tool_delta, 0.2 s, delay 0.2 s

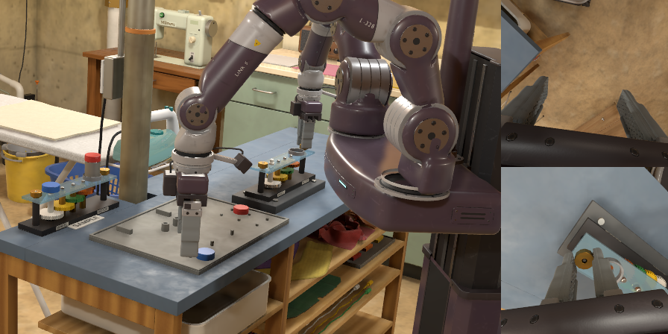R 198 587 2226, 0 100 -1, 27 -1 -96, 25. L -63 532 1323, 0 100 0, 13 0 -99, 94. Base. Camera 712, 2 29 96, 100 -8 0

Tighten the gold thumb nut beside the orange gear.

R500500500500499598494 L500500500 B500500500
